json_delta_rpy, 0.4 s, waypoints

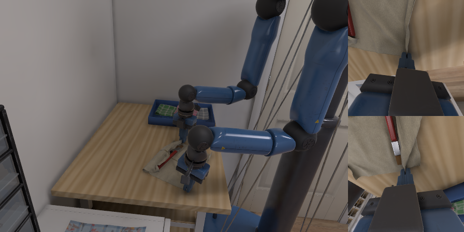R 399 -71 26, 0 -1 -100, 86 -50 0, 2. L 392 226 20, 6 -16 -99, -84 52 -13, 2. Base. Camera 480 828 583, -3 -90 -44, -100 0 6

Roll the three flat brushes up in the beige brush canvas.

{"right": {"position": {"x": -0.8, "y": 0.3, "z": -0.3}, "grip": 0.11}, "left": {"grip": 0.03}, "base": {"forward": -0.1, "left": 0.0, "turn_left": 0.0}}
